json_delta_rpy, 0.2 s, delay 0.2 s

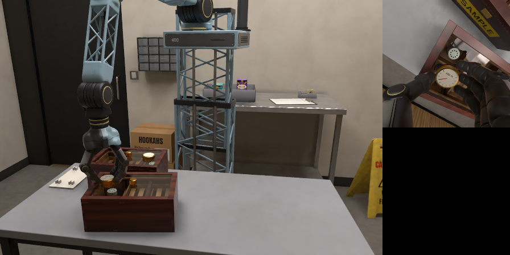R 745 -70 949, -2 2 -100, -75 66 3, 47, tips 0 -34 176, 30 28 177, 0 36 179, -30 29 177. Base. Camera 1521 530 1394, -90 -34 -28, -35 94 0

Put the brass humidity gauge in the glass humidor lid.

{"arm": {"position": {"x": 0.2, "y": 0.1, "z": -4.5}, "grip": 0.21}}
